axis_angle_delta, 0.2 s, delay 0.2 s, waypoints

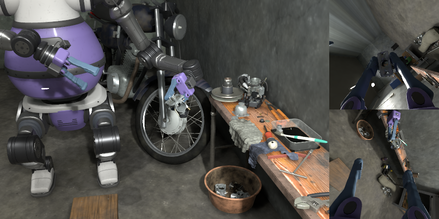R 473 152 252, 8 80 -59, 67 39 63, 100. L 459 424 139, 80 -56 -23, 10 49 -86, 28. Camera 1535 204 615, -89 16 -42, 19 98 -3

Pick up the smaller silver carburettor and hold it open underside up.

right position: 1.2 3.4 -2.4; rotation: 0.83 0.49 -0.27 27.9
left position: 0.2 -10.5 2.4; rotation: -0.82 -0.33 -0.47 25.6; gripper: 0.0
